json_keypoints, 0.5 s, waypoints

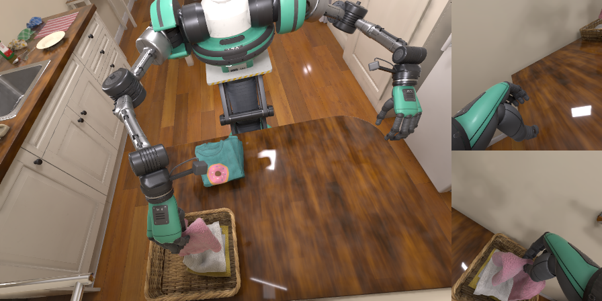R 711 -188 1016, 0 0 -100, 100 -4 0, 3, tips 6 38 123, 17 54 125, 4 60 127, -13 52 122, -27 52 109. L 428 436 900, 15 -25 -96, -99 3 -17, 57, tips 15 -11 124, 21 -82 125, 4 -83 126, -13 -83 121, -28 -85 109. Base. Camera 853 16 1556, -56 -13 -82, 7 98 -20
{"right": {"points": [711.4, -188.1, 1136.0, 699.5, -188.0, 1016.0, 723.0, -188.9, 1016.0], "thumb": [6.0, 38.5, 123.1], "index": [17.1, 54.1, 124.9], "middle": [3.8, 59.9, 126.7], "ring": [-12.9, 52.3, 122.5], "little": [-27.4, 52.0, 109.3]}, "left": {"points": [409.3, 466.4, 1015.1, 389.6, 437.7, 894.0, 465.6, 435.2, 906.8], "thumb": [14.6, -10.6, 124.5], "index": [20.9, -82.3, 125.4], "middle": [3.6, -83.0, 125.5], "ring": [-12.7, -83.2, 121.5], "little": [-27.5, -85.0, 109.1]}, "base": [0.0, 0.0, 0.000]}

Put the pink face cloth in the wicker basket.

{"right": {"points": [688.5, -186.6, 1098.5, 679.5, -186.9, 978.4, 699.5, -187.7, 978.6], "thumb": [20.0, 74.8, 104.5], "index": [19.3, 35.4, 115.6], "middle": [4.3, 45.1, 119.9], "ring": [-12.1, 49.9, 121.7], "little": [-27.3, 51.9, 109.3]}, "left": {"points": [409.2, 466.4, 1015.1, 389.5, 437.8, 894.0, 465.7, 435.2, 906.8], "thumb": [14.6, -10.9, 124.5], "index": [20.9, -82.2, 125.4], "middle": [3.6, -82.6, 125.6], "ring": [-12.7, -83.1, 121.5], "little": [-27.4, -84.8, 109.1]}}
